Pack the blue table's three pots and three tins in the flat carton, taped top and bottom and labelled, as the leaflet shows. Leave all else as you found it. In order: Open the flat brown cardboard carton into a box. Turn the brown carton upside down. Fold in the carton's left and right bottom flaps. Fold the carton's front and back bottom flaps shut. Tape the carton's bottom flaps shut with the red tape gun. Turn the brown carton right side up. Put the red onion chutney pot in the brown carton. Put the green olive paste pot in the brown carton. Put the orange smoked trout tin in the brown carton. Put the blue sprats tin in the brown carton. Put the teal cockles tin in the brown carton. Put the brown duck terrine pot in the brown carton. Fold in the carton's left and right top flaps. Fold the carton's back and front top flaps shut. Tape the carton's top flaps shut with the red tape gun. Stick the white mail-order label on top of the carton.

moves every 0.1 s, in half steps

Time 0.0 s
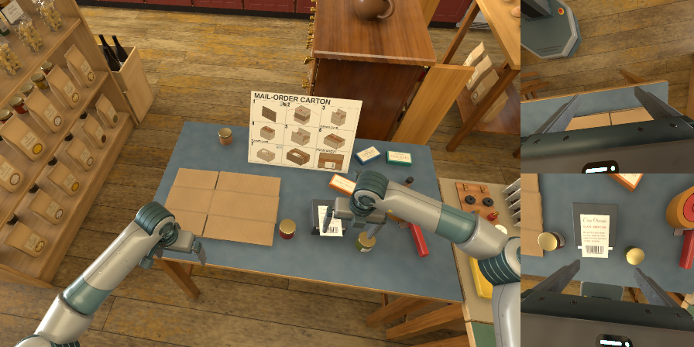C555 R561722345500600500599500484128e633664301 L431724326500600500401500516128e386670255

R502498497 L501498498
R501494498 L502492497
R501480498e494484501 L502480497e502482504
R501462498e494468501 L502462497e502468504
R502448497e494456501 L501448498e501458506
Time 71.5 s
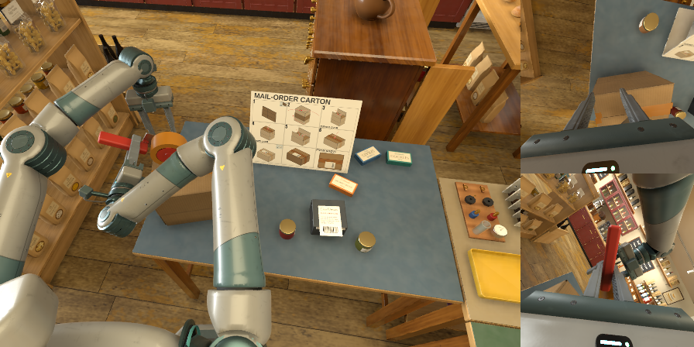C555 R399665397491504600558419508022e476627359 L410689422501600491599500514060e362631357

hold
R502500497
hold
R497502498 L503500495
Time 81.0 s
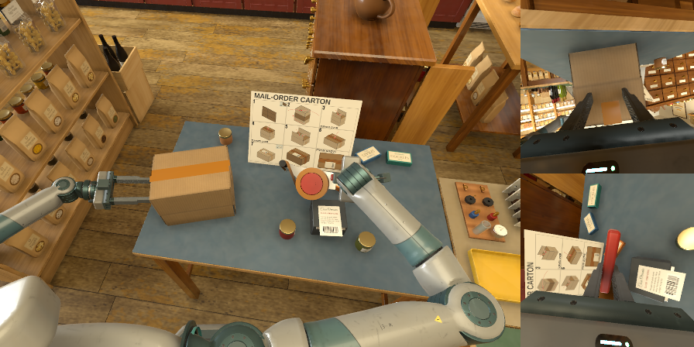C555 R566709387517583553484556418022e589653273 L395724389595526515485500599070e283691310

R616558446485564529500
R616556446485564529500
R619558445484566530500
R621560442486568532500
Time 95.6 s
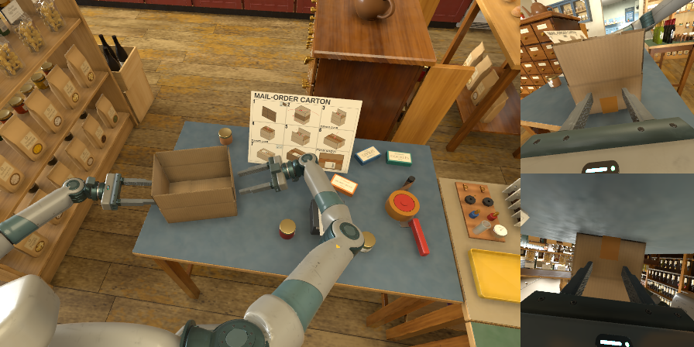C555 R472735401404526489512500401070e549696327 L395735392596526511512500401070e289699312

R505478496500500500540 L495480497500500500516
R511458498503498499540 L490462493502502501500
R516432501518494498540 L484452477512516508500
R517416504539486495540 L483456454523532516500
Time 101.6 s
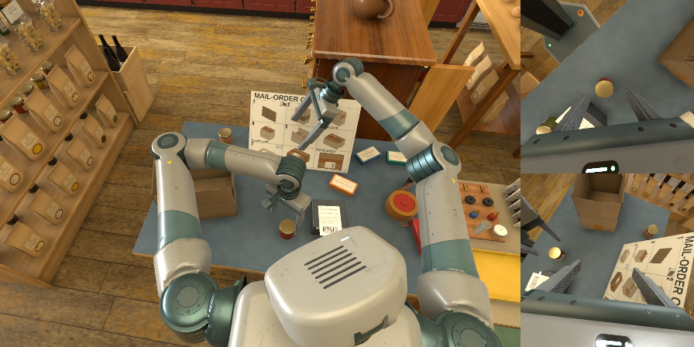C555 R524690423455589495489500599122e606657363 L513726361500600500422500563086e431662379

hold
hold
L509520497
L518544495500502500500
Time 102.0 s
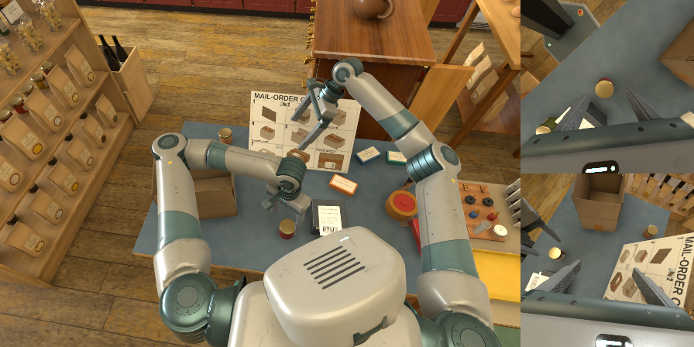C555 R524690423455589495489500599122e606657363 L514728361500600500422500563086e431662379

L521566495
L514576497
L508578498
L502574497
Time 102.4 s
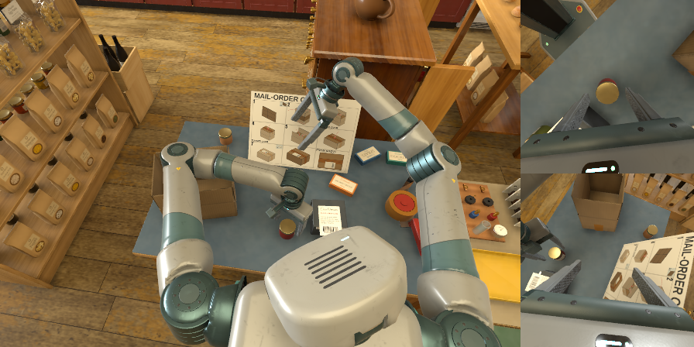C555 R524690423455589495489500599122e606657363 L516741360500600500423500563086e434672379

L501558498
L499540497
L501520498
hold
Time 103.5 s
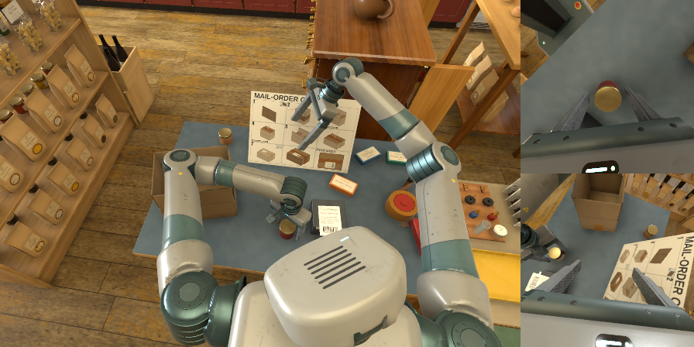C555 R524690423455589495489500599122e606657363 L516749360500600500423500563086e434678377

L501498498
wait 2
L501498498500500500460
L501498498500500500460
L501498498500500500473
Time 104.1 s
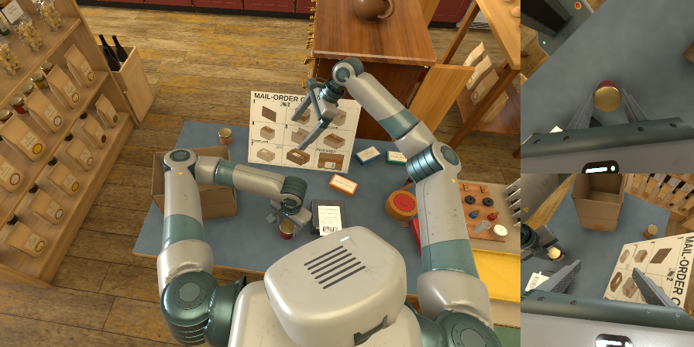C555 R524690423455589495489500599122e606657363 L516749360500600500423500563058e434678377

hold
R508512496 L499490497
R521536495 L499472497
R526546494 L492448502500498500500
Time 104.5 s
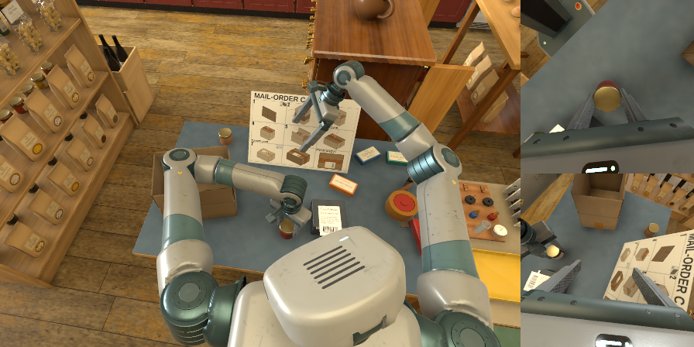C555 R526694422455589495489500599122e607658363 L516746360500600500423500563057e434677377

R519536493500502500500 L477424506500492500500
R511518495 L453404509500486500500
L431390513500478500500e429422488
L416384518500474500500
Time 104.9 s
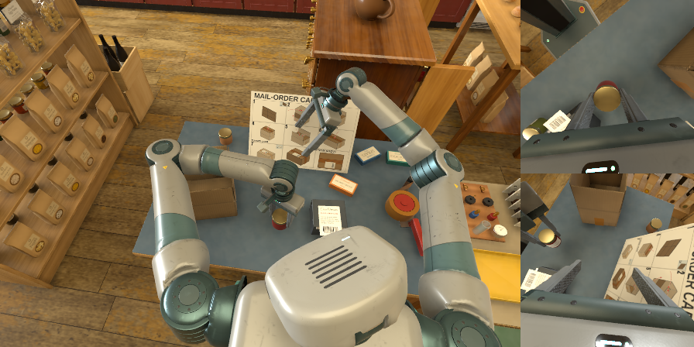C555 R528698422455589496490500600122e610662362 L507729363501600500417500555057e426666377

L410382519499472502500
L409382520499472502500
L409382520499472502500
L408388522499472502500
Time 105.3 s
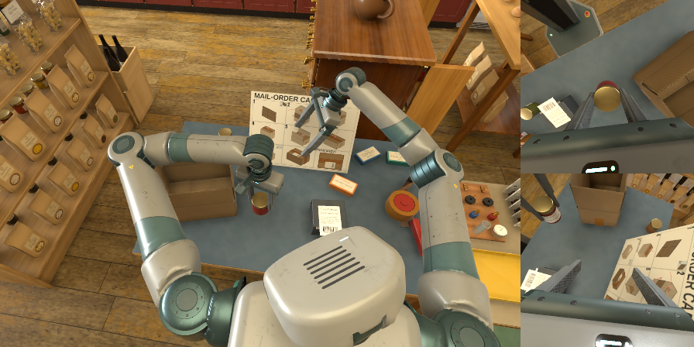C555 R528698422455589496490500600122e610662362 L491708367501600500408501540057e409652370

L408396522499472502500
L400410526501470503500
L388424530501468503500
L376444537500468500500
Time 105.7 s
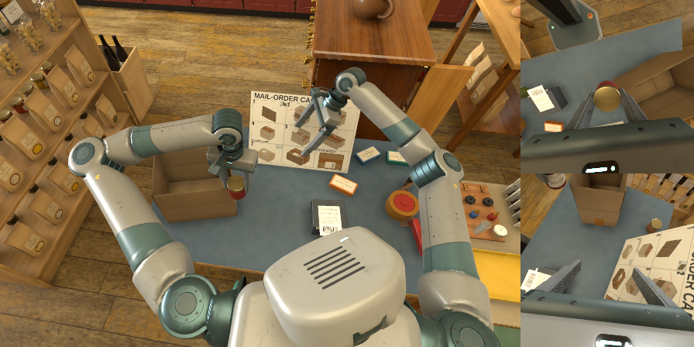C555 R528698422455589496490500600122e610662362 L472693372500600500402500522057e393643359

L367468543500466500500e408498411
L363488545502466501500e418504411
L360502546501466503500
L371508541501468503500
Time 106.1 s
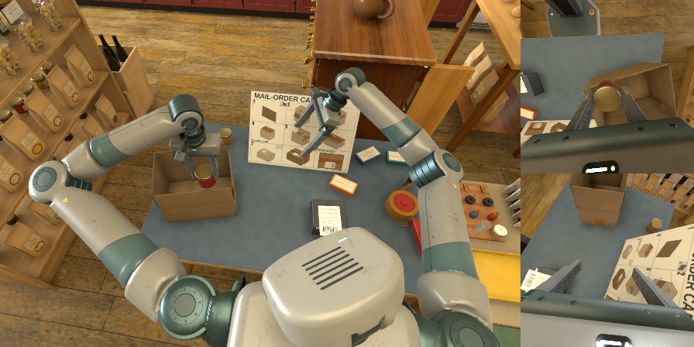C555 R528698422455589496490500600122e610662362 L447691381501600500400501501057e376644343

L389510536501472503500
L420510525501480503500
L458506512
hold
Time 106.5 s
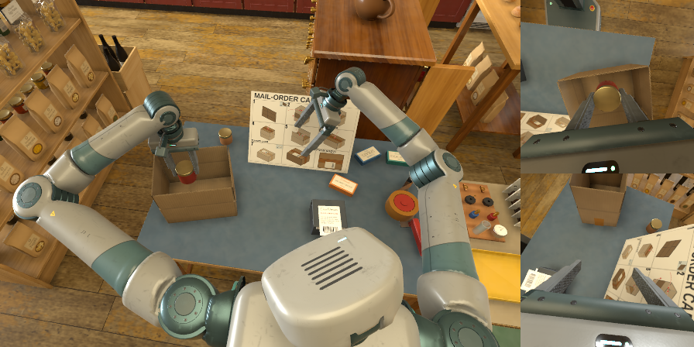C555 R528698422455589496490500600122e610662362 L433693386500600499401500490057e370646334

L500498500502500501500
hold
hold
hold
L502496497
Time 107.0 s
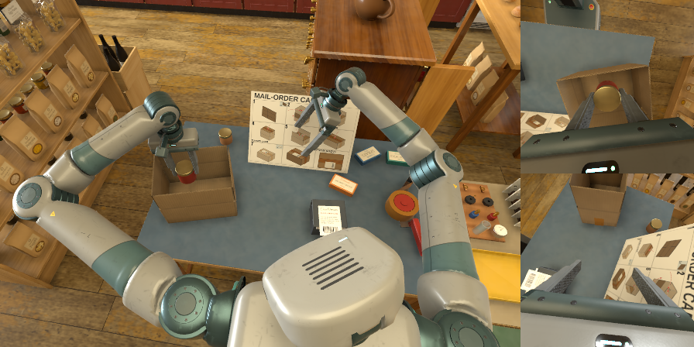C555 R528698422455589496490500600122e610662362 L433693386500600500401500490056e370646333

R503496495
hold
hold
hold
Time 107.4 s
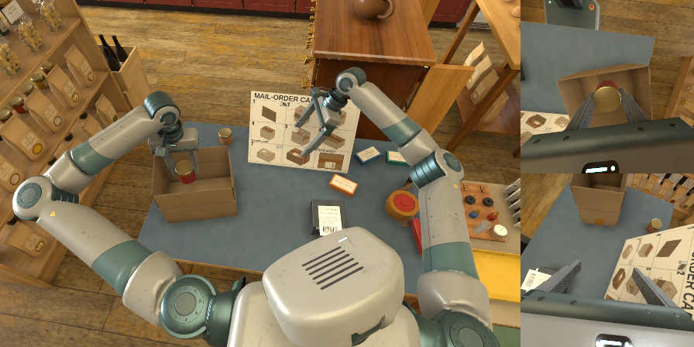C555 R528697422455589496490500600122e610662362 L433693386500600500401500490056e370646333

hold
L502520497500498500500
L503548495
L502582494
L502602497
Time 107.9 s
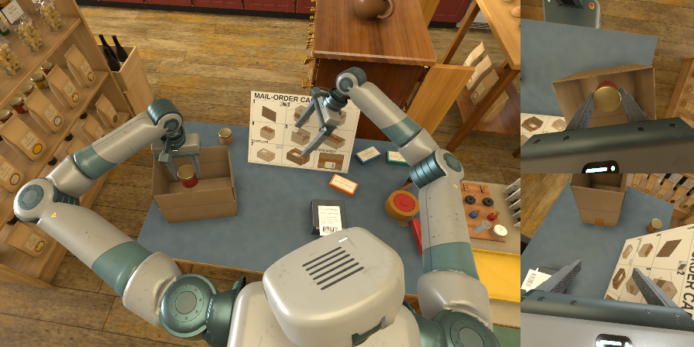C555 R528697422455589496490500600122e610662362 L433701386500600500401500489056e369649333

L501614498
L502618497e498530496
L502614497
L502610497
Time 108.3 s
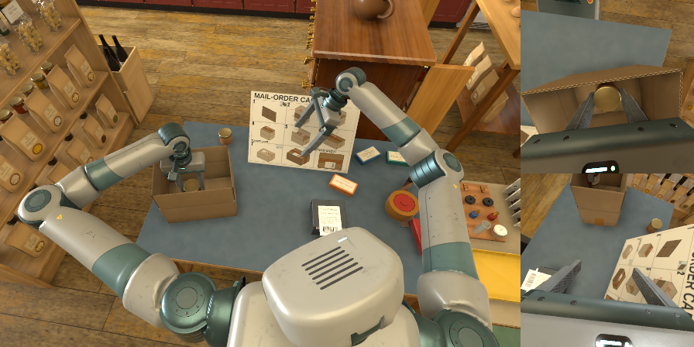C555 R528698422455589496490500600122e610662362 L433722386500600499401500489056e368655331

L502608497
L501606498
L499586497
L502562497
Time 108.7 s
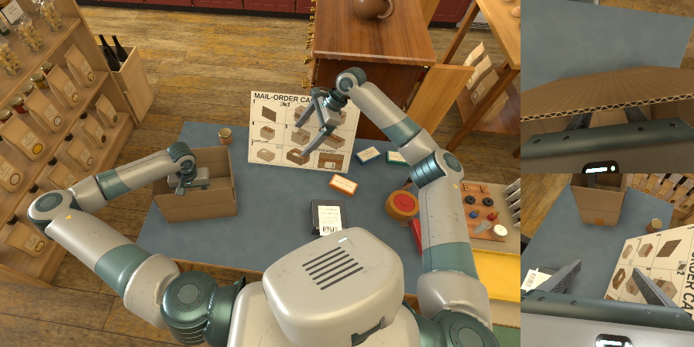C555 R528697422455589496490500600122e610662362 L433742386500600499401500489056e369661332

L502536497
L502520497
L501508498
hold
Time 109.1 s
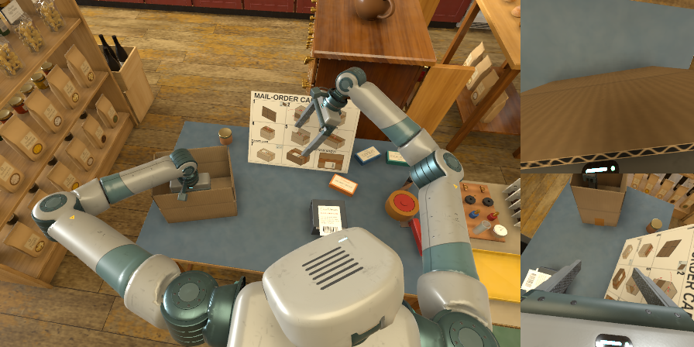C555 R528697422455589496490500600122e610662362 L433748385500600500401500489056e369663332

hold
R536500490 L501498498500500500515
R570500482500498500500 L501496498
R608500476e577508472 L502482497
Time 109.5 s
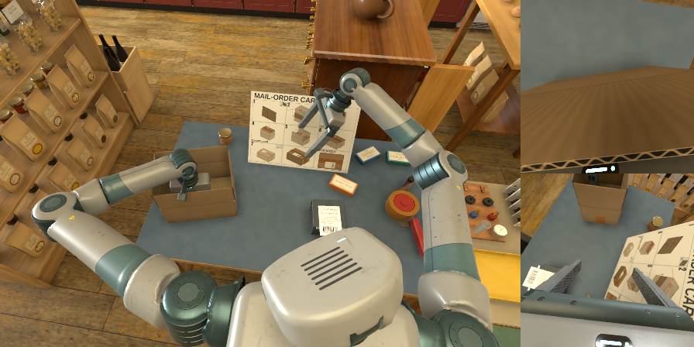C555 R533698421455589496490500599122e615663360 L433748386500600500401500489071e369663332

R622500474e587504465 L504460498
R623500472 L502424497
R610502473 L501394498
R573498482 L499368497
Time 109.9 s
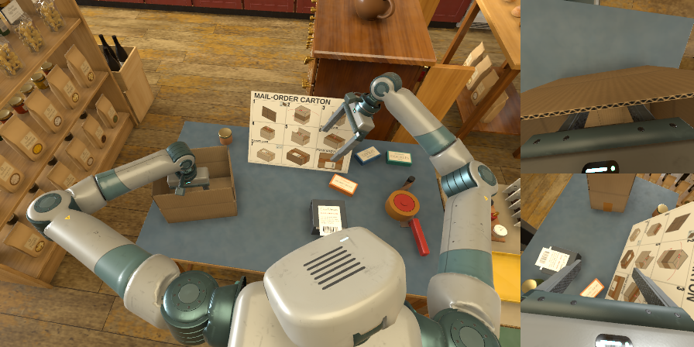C555 R554698416455589496490499599122e631664352 L433736385500600500401500489071e368660331

R536498490498498499500 L501356498
R509498497 L504348498e505452513
Re493498503 L512352496499502502500e513450523
L546382490499510502500
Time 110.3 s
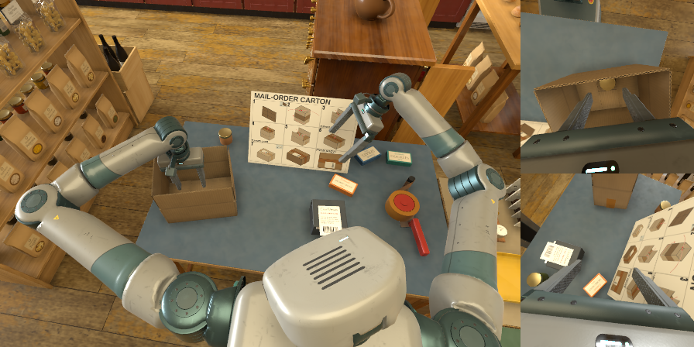C555 R558698415455589495489500599122e633664351 L434710385500600500401500489071e368651331

L586420481499520502500
L619452474499530502500
L635470468500534500500
L637484465498534499500e577488593
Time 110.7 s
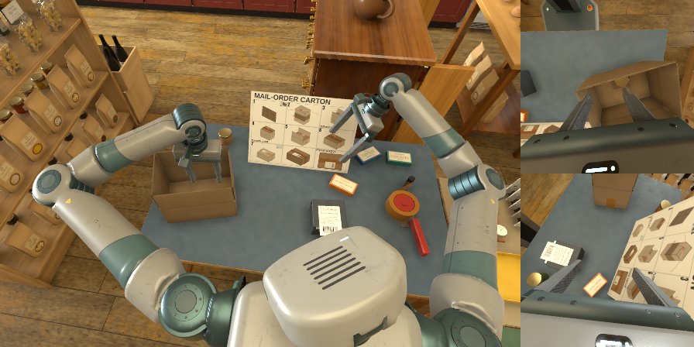C555 R559698415455589495489500599122e633664351 L452699382499600501400499505071e378648344

L637492462498532499500e587486593
L637500462498534499500e599488593
L641508460500534500500
L642516461500536500500
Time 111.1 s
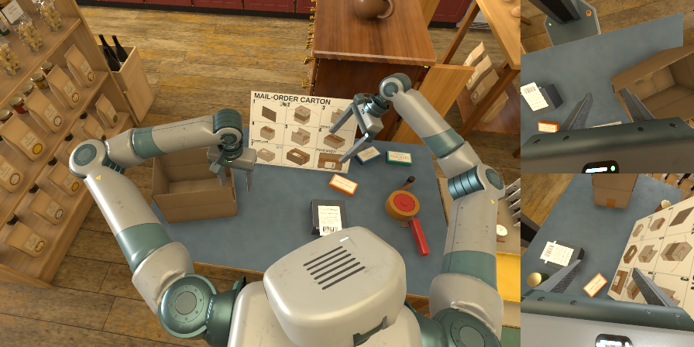C555 R558698415455589495489500599122e633665351 L476698375499600500403499526071e395645361

L642526461499536497500
L638530463499534497500
L633532464499532497500
L630534465500534500500
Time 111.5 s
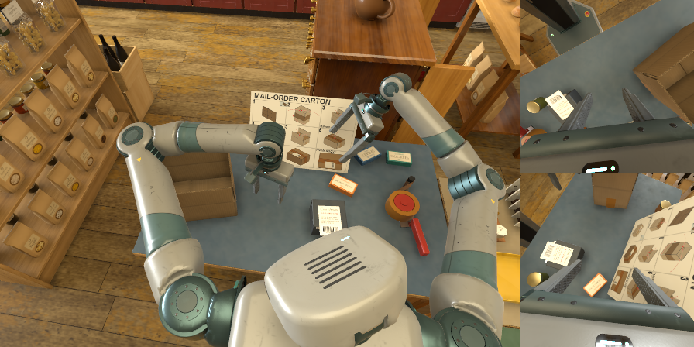C555 R559698415455589495489500599122e633665351 L502704369499600500411499546071e419647375

L633538464498534499500
L633540464501534498500e640524539
L630540465499532497500e633522528
L629540467501532498500e634524520
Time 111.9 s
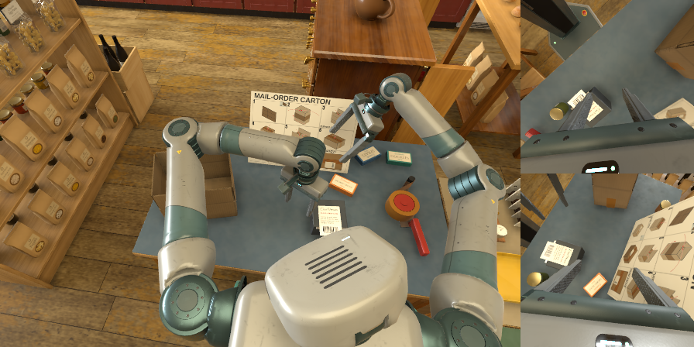C555 R559698415455589495489500599122e633665351 L526711362499600500423499564071e445651383

Re496498502 L631542468501534498500
L629544467501534498500
L626542467501532498500
L625550466499532497500
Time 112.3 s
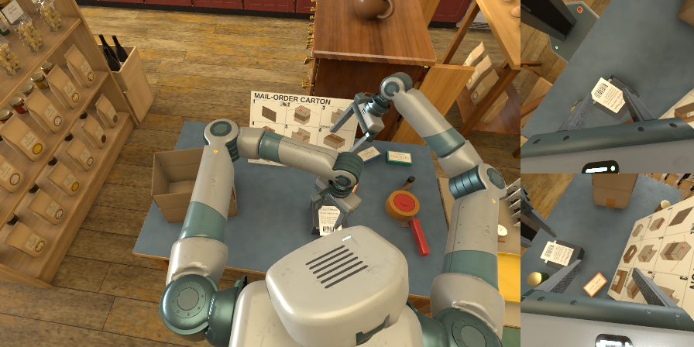C555 R559698415455589495489500599122e634664351 L549719356499600500438499579071e470655384

L628550468501532496500
L627550470502532497500
L619548470501530498500
L606542472501528498500
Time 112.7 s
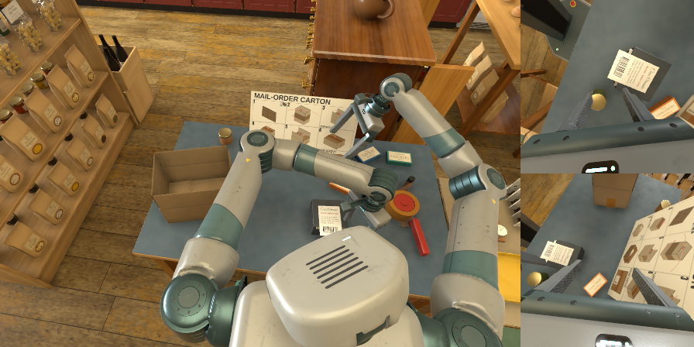C555 R559698415455589495489500599122e634664351 L572729350499600500455500589071e493661378

L588534477501522498500
L554520488502514497500
L522508496
hold
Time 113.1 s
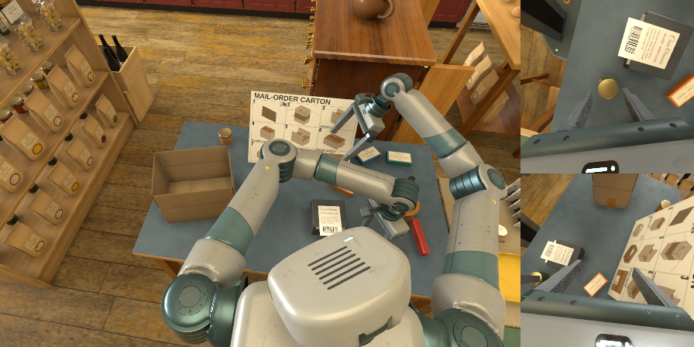C555 R559698415455589495489500599122e633664351 L585734347499600500465500594071e504664374

hold
hold
hold
hold
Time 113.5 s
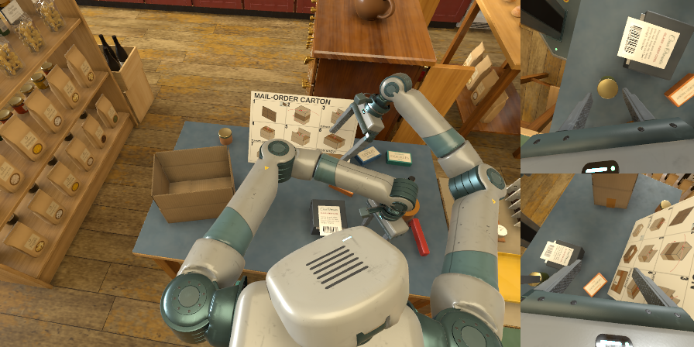C555 R559698415455589495489500599122e633664351 L584733348500600500465500594071e504664374

L497498498
hold
hold
hold
hold
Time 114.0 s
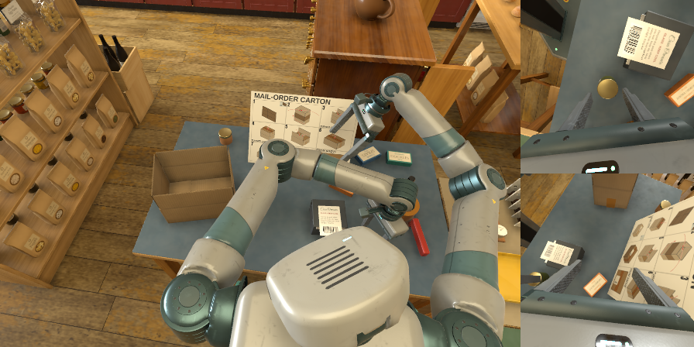C555 R559698415455589495489500599122e633664351 L584733348500600500465500594071e504664374

L494518498500500500515
L491538499
L490562500
L493570500
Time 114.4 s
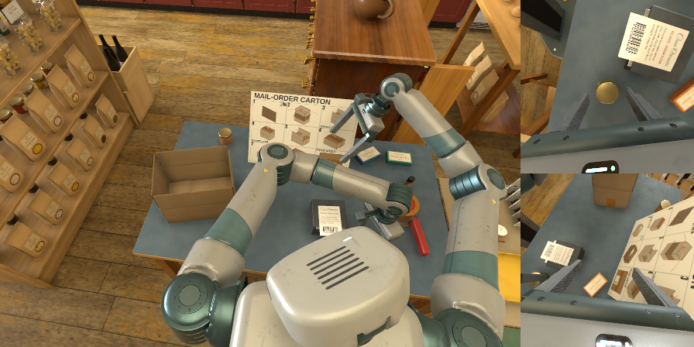C555 R559698415455589495489500599122e633664351 L583739348500600500465500594086e503668374

L497560498
L499540497
L498518499
hold
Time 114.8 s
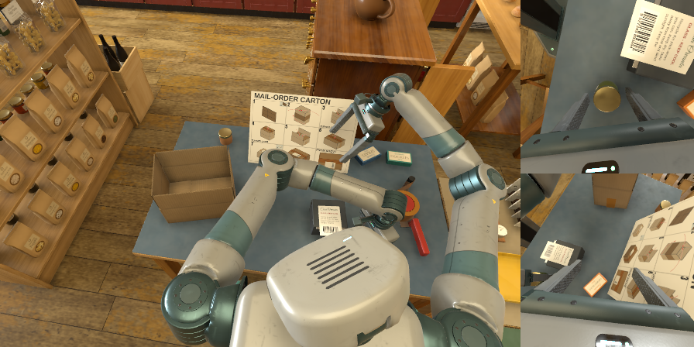C555 R559698415455589495489500599122e633664351 L583749348500600500465500594086e503674373

hold
hold
L498498496500500500460
L498498496500500500460
L498498496500500500460
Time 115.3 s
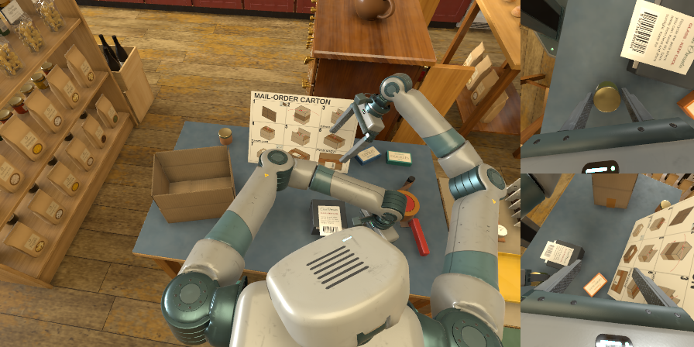C555 R559698415455589495489500599122e633664351 L583749348500600500465500594057e503674373

L498498499
L498496499
L498484499
R497498498 L497466498
R491498499 L488436499500496500500
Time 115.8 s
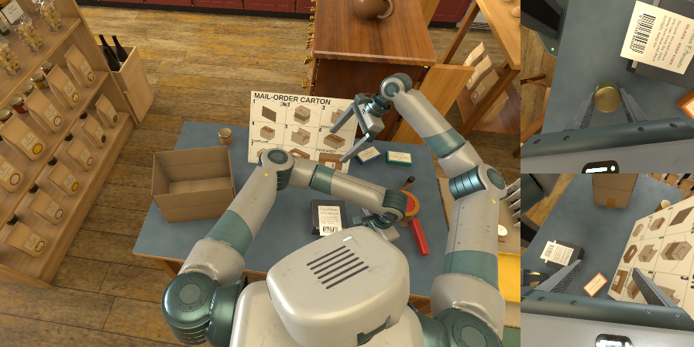C555 R559698415455589495489500599122e633664351 L583746348500600500465500594057e503673373

R479498498 L476412503500492500500e480446518
R442496500 L457394510500486500500
R404496503 L438388516500482500500
R371496505 L418392524500478500500
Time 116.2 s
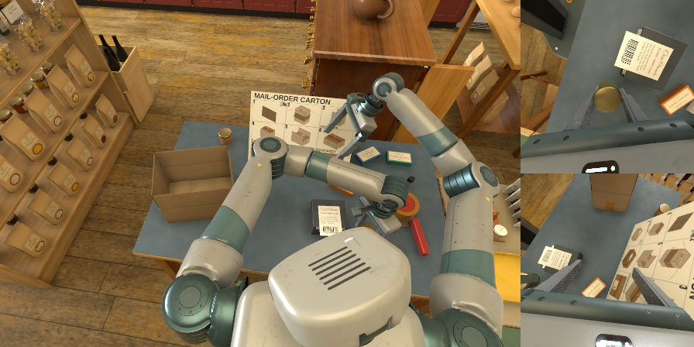C555 R551698416455589495489500599122e628664354 L577729349500600500458500591057e497662377

R357496505 L400400534500474500500
R355496503e399492538 L392416538499474502500
R360496504e397488534 L387428542499474502500
R360496504e393486529 L382438543499472502500
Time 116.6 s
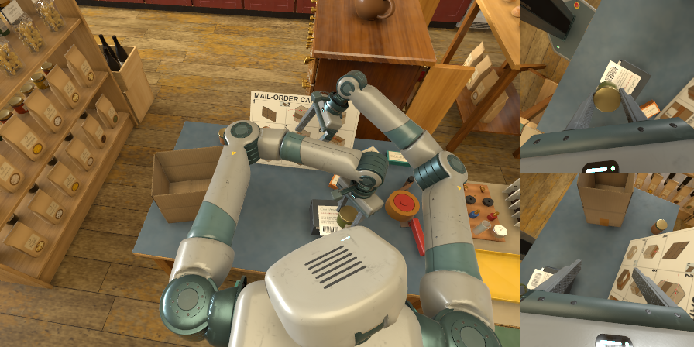C555 R525698417455589494489501599122e610663361 L559714356500600500444500583057e479653383

R360496504e386484526 L375440546499470502500
R370496503 L374446547499470502500
R392498502 L375450546499472502500
R433498498 L375456546499470502500
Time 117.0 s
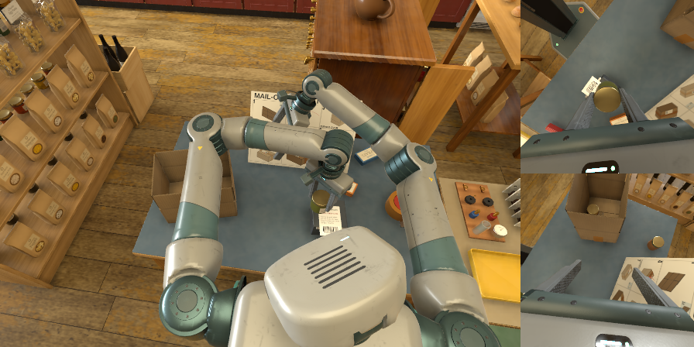C555 R502698419455589494488501599122e591660366 L537704365501600500430501571057e455648384

R471496497 L372456546502470501500
L372460546501468503500
L376464544501470503500e371482466
L377468542499470502500e380486460
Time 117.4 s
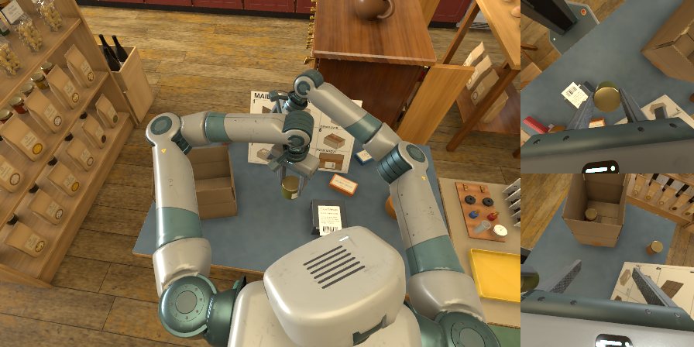C555 R498697419455589495489500599122e588660366 L514697374500600500418500557057e431644380

L376470544500470500500e380490453
L372474546500468500500e386496447
L368478548502468501500e388498441
L369482547501468503500
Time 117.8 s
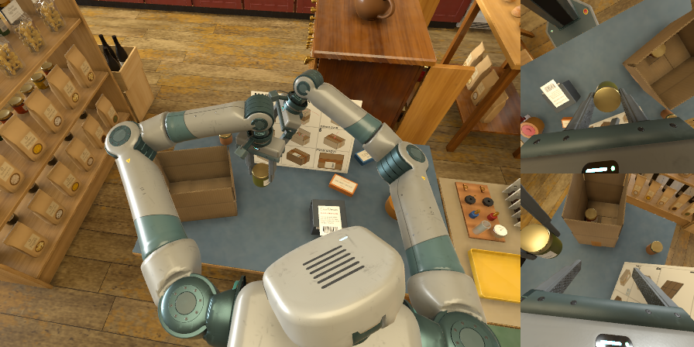C555 R498698419455589495489500599122e588660366 L490693383501600500408501539057e408643370

L373486545501468503500
L370490545501468503500
L369494547502466501500
L369496547500466500500
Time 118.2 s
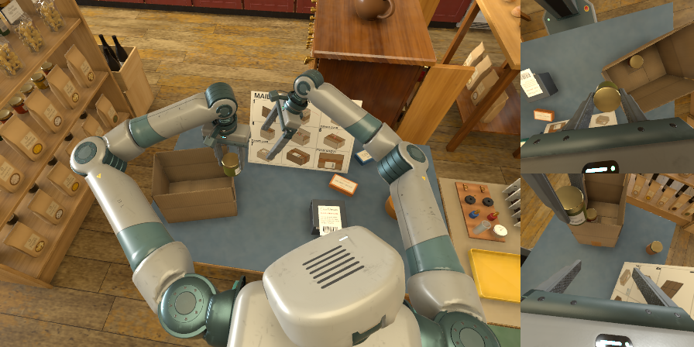C555 R498697419455589495489500599122e588660366 L466691392500600500402500520057e391644358

L372500543500468500500
L370502545501468503500e444504443
L372504546501468503500
L388504540502470501500
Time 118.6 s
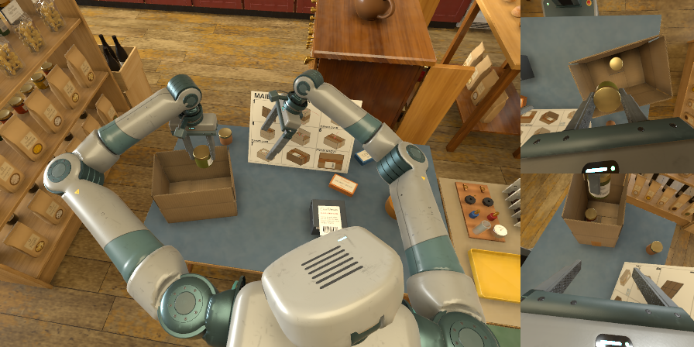C555 R498698419455589495489500599122e588660366 L443692401501600499400501499057e380645347

L412504530502478501500
L450500517503486502500
L481498507
R504498498
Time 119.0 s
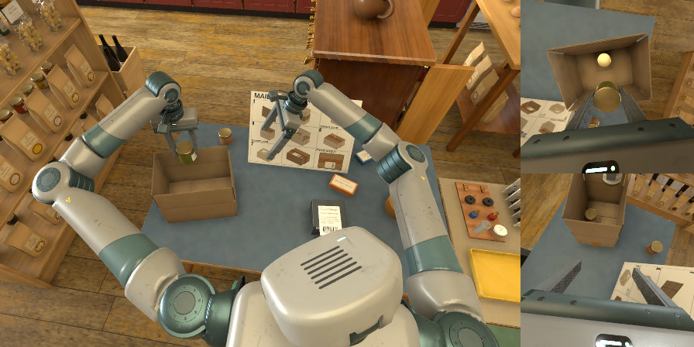C555 R498697419455589495489500599122e588660366 L431693406500600500401500489057e377646343

hold
hold
hold
hold
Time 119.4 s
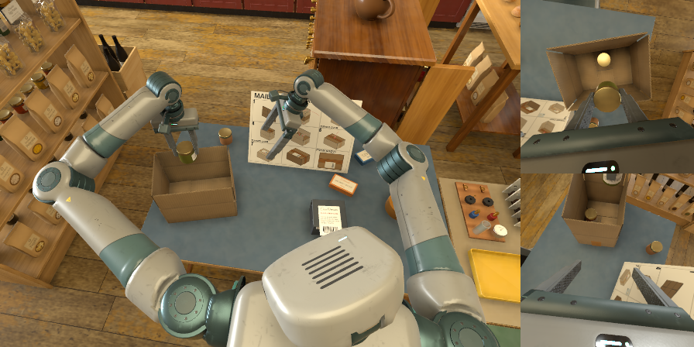C555 R498698419455589495489500599122e588660366 L431693406500600500401500489057e377646343

L505494496
hold
hold
L504496498
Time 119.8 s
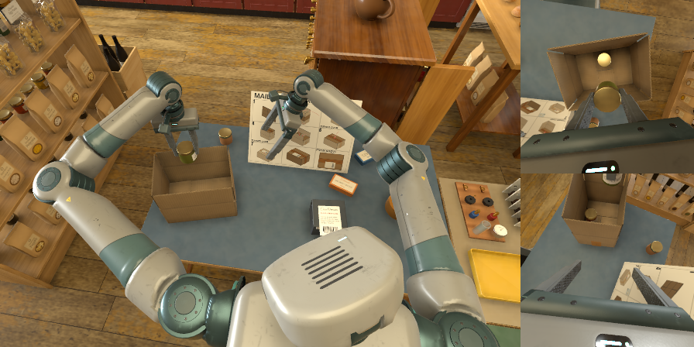C555 R498698419455589495489500599122e588660366 L431693406500600500401500488057e377646343

hold
hold
L501520496
L501548496
L501582496
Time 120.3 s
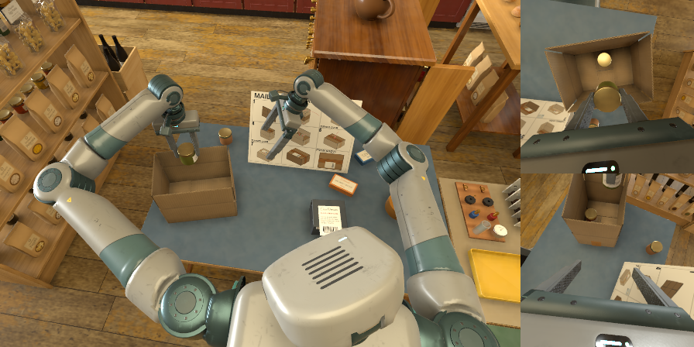C555 R498697419455589495489500599122e588660366 L431697405500600500401500488057e376648343

L501602496
L502614497
L502618497e498538496
L502614497e499534497
